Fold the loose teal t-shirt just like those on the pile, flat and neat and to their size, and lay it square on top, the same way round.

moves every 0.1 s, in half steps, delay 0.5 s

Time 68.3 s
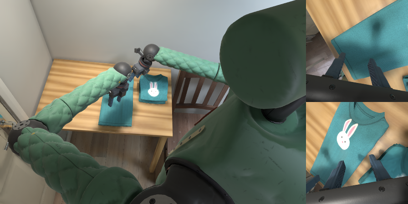C556 R503760460462592493561531573058e645709426 L479761419484596479565527572057e424675327

R494514469511472494500 L482512529508468484503
R493514468511474494500 L484512530507470485500
R492512470512474492505 L484512530507470485503
R491516467512472492500 L488514532508468484500
R491518467512472492503 L485516533508468484503
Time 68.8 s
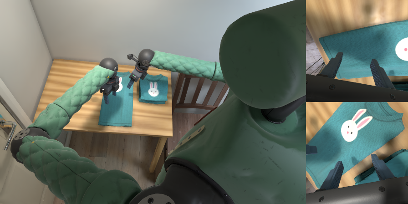C556 R501763453469595495541519589064e642707430 L473764427504598482545514588063e425680323

R492518465511472494500 L485516533508470484500
R493514468511474494500 L486514531507472485500
R496508480506484496500 L494506517504482491500
L500498504
L501496498
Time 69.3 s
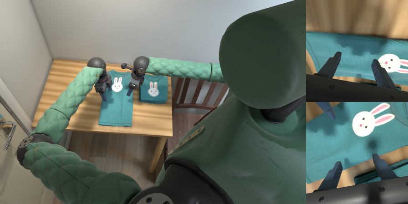C556 R499768445476597498518507598072e638707433 L469768436522597491519504598072e428686320

R502496496
hold
hold
R499508497 L499508497
R499520497 L499520497
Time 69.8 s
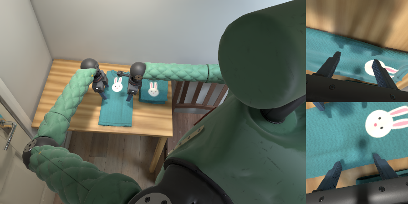C556 R498772441479598500503500600072e635707434 L467771442531595499503500600072e432690319

R502526496 L502526496
R502524496 L502522496
R499518497 L502518496
R499512497 L502512496
R501510498 L499510497
R501508498 L499510497
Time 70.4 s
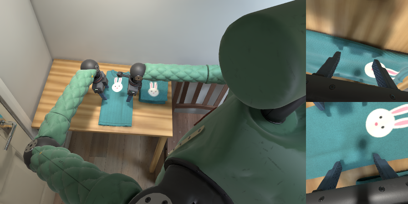C556 R498774440479598500504501600072e635708433 L467774442531595499503500600072e432691320

R501508498 L499510497
R501508498 L501508498
R501506498 L502504496
hold
R501504498500500500494 L501504498500500500494
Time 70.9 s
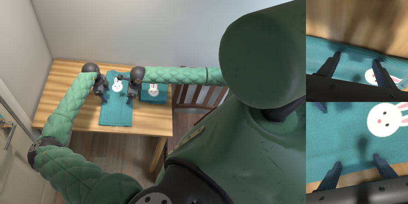C556 R498779440479598500504501600072e634709432 L467779442531595499503500600072e434693320

hold
hold
hold
R501504498501500498494 L500502496500500500493
hold
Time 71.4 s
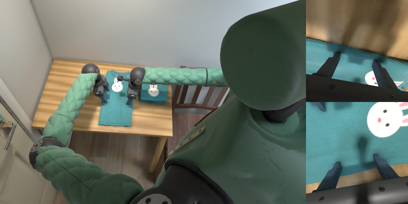C556 R498781440479598501503500600072e634710431 L467780442531595499503500600072e435693321

R502504496500500500493 L502504496500500500494
hold
R502504496500500500494 L503502495499500502494
hold
R502504496500500500493 L502504496500500500493
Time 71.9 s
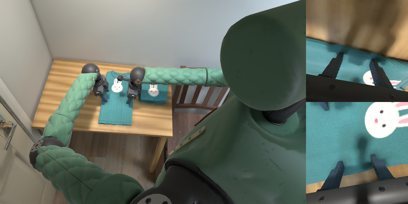C556 R498781440479598501503500600060e634710431 L467780442531595499503500600059e435693321

hold
R501504498500500500494 L500502496500500500494
hold
hold
hold
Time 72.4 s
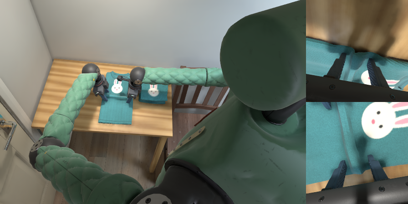C556 R498781440479598501503500600048e634710431 L467780442531595499503500600048e435693321

R502504496501500498494 L502504496498500499494
hold
R502504496500500500497 L502502496500500500500
L502502496500500500497
R502504496500500500496 L502504496500500500493
L502502496
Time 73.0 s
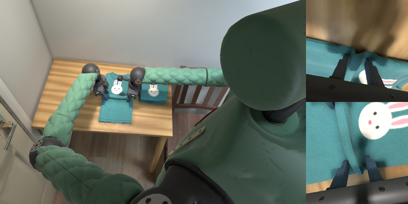C556 R498781440479598501503500600036e634710431 L467780442531595500503500600036e435693321

hold
hold
R501504498500500500493 L502502496500500500494
hold
hold
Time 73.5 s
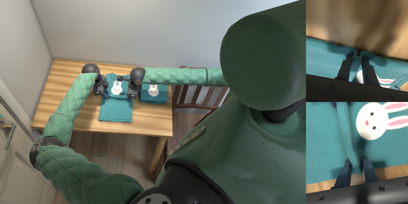C556 R498781440479598501503500600025e634710431 L467780442531595499503500600024e435693321

R502502496
R502502496500500500494 L500502496500500500494
hold
hold
hold
R501502498501502498493 L503502495500500500493
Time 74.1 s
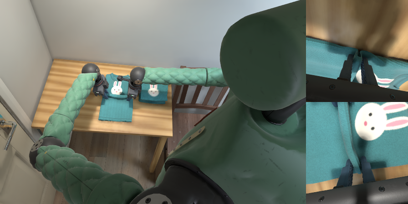C556 R498781440479598501503500600019e634710431 L467780442531595499503500600019e435693321

R501502498501502498493 L502502496500500500493
L502502496
hold
hold
hold
hold
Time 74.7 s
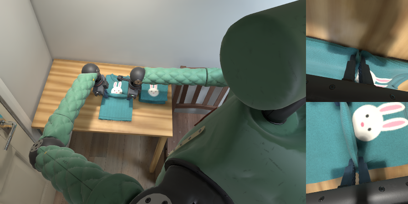C556 R498781440479598501504500600008e634710431 L467780442531595499503500600008e435693321

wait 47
R502488505 L501486503
R501472512 L501472512
R501462516 L502462519
R501460516 L503458517
R501460516 L501458516
R502460514 L501458516
R501458516 L501458518
R502458521 L501458518
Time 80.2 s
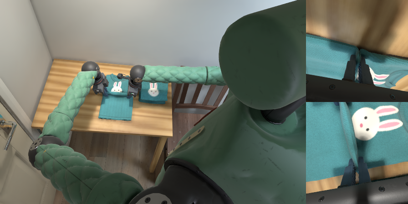C556 R498777442479598501504500600008e634709432 L467777444531595499503500600008e435692322

R502458521 L500458520
R500458520 L502458521
R502456521 L502454521
R502456521 L502454521
R501454522 L501454522
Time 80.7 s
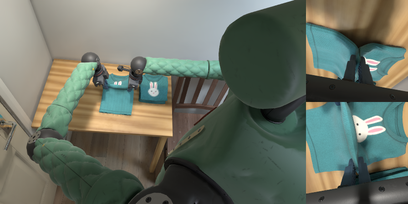C556 R498767448479598501504499600008e635705437 L467767449531595499503500600008e434688326

R501454522 L503454523
R503454523 L501454522
R502458521 L502456521
R501470512 L501470512
hold
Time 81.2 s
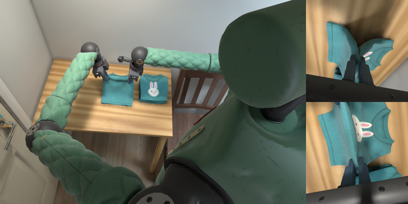C556 R498756454479598501504500600008e636700441 L467756455531595499503500600008e433683331

hold
hold
hold
hold
hold
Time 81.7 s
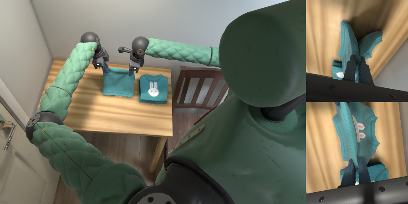C556 R498747459479598501504500600008e636696445 L467747461531595499503500600008e434677336

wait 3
R498482504 L499482502502500501500
R499468511503498499500 L498468508504500500500
R500462515504498500500 L499460513504500500500
R500466513504500500500 L501464512504500500500
R501464516504500500500 L503464512504500500500
R506462516504500500500 L503464512504498500500
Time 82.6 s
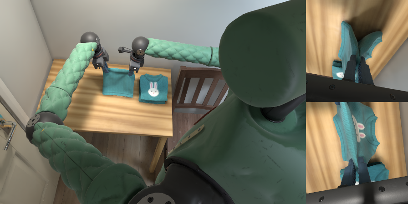C556 R498747459479598501504500600008e636696445 L467747461531595499503500600008e434677336

R509464515504500500500 L507464514504498500500
R510466516506498501500 L511464514504500500500
R514466517 L515466516504500500500
R518466519504500500500 L518466517504500500500
R522468519504500500500 L523468517504500500500
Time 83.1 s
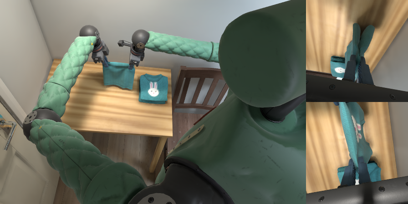C556 R498738464479598504503496600008e635692448 L467738465531595503503496600008e432674337

R527472517504500500500 L527470519506500501500
R534474518504500500500 L533474519506500501500
R536478517504500500500 L536478519504500500500
R541480521504500500500 L542482519504498500500
R546484519504498500500 L546484519504498500500
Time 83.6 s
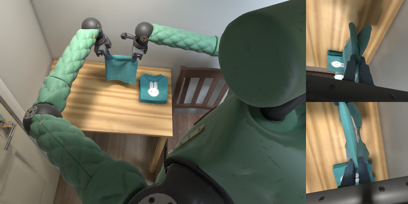C556 R502730469479597508502492600008e638687452 L471730470531595507502492600008e433671340

R551490519505498498500 L552488517505500498500
R555492519506500501500e544470496 L553490518505500498500
R558494518504500500500 L556494517504500500500
R559496516504500500500 L559496516506500501500
R555498514504500500500 L555498514
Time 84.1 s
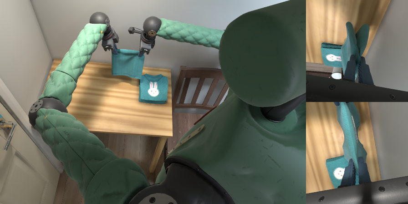C556 R511725475479597512502488599008e647679453 L480725476531595511502488599008e436669345

R554498512504500500500 L556498512504498500500
R552498511504500500500 L550498510504498500500e542510524
R550498510505500498500 L549500507506500501500
R546498506505498498500 L548498506506500501500
R544498505504498500500 L542498504504500500500
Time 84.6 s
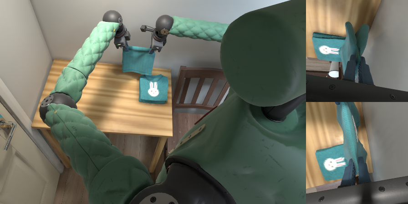C556 R526724481479596516502484599008e661667453 L495724482531594515501484599008e442670350

R544498505506500501500 L542498504505500498500
R542500504 L540498503
R540500503504500500500 L541498501504498500500
R537498501504500500500 L537498501506498501500
R523496497 L522498499
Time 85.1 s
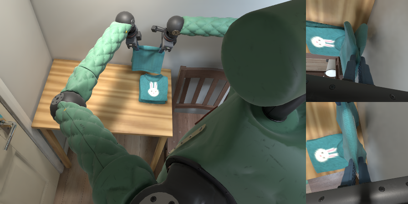C556 R539725484480596520501480598008e672652453 L508724485531593519501480598008e449672353

hold
R502496496
hold
hold
hold
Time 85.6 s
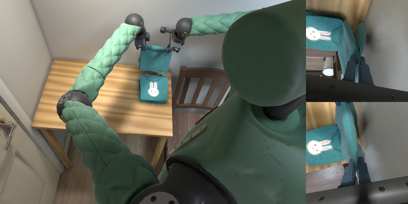C556 R548725486479595523501476597008e679634454 L518725486531592523500476597008e453674355

hold
hold
hold
hold
hold
